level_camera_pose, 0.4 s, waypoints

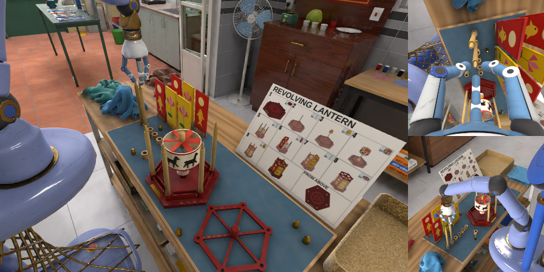R -238 350 787, -1 100 0, 100 1 -4, 24, tips 0 -20 147, 17 10 146, -17 10 147. Base. Camera 1396, 2 62 79, 100 -4 0
R441588447499600500600501496024t500500500i500500500m500500500 B500500500

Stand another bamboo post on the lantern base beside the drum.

R440600447499600500600501496016t500505500i496498500m505497500
